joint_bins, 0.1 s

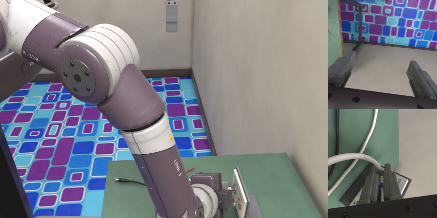R joints 24 88 6 67 -95 -57 92, 561 -209 860, 44 72 -53, -5 61 79, 11. L joints -3 19 18 100 0 43 3, 447 171 1119, 0 0 -100, 0 100 0, 94. Torso joints 839. Base. Camera 450 -711 1410, -3 83 -55, 100 2 -1

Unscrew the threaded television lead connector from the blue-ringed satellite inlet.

128 128 128 128 128 128 128 22 128 128 128 128 128 128 128 255 128 128 128 128
